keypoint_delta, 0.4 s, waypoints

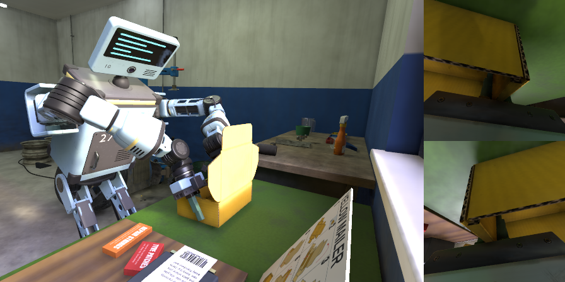R -14 343 636, 45 84 -30, 55 0 84, 9. L 112 343 829, 45 84 -29, 54 0 84, 9. Base. Camera 375, 1 18 98, 100 -5 0

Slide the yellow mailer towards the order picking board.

R521500427503500504498500496 L521500427499499497504500504
